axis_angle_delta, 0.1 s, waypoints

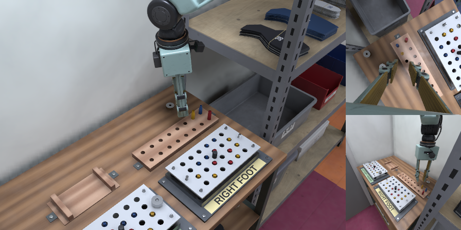R 859 447 938, -5 -12 -99, -89 45 -1, 40. Base. Camera 153 950 1688, 61 -41 -68, -54 -84 1

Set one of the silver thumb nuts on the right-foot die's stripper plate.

position: 6.7 -0.7 -1.0; rotation: -0.08 0.03 1.00 16.8
base: 0.0 0.0 0.0
